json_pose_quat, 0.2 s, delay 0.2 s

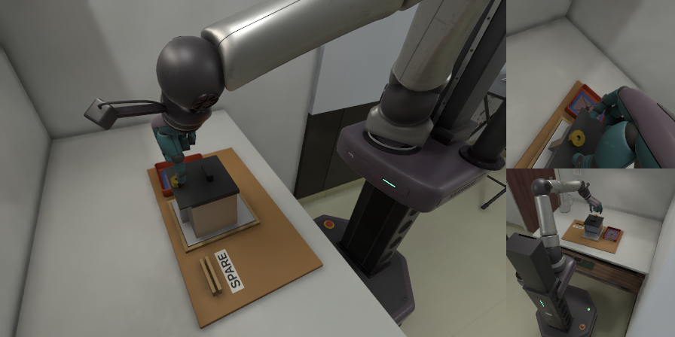R 583 -89 924, 0 0 -100, 3 -100 0, 36, tips 15 12 124, 15 82 125, 6 44 74, -10 40 65, -21 39 60. Camera 658 313 1240, -40 -66 -63, -87 50 3
{"arm": {"position": [0.583, -0.089, 0.924], "rotation": [0.001, -1.000, -0.015, 0.000], "gripper": 0.036, "thumb": [0.015, 0.012, 0.124], "index": [0.015, 0.082, 0.125], "middle": [0.006, 0.044, 0.074], "ring": [-0.010, 0.040, 0.065], "little": [-0.021, 0.039, 0.060]}}

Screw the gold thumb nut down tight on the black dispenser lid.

{"arm": {"position": [0.536, -0.088, 0.994], "rotation": [0.002, -1.000, -0.015, 0.001], "thumb": [0.015, 0.011, 0.124], "ring": [-0.010, 0.040, 0.066], "little": [-0.021, 0.039, 0.059]}}
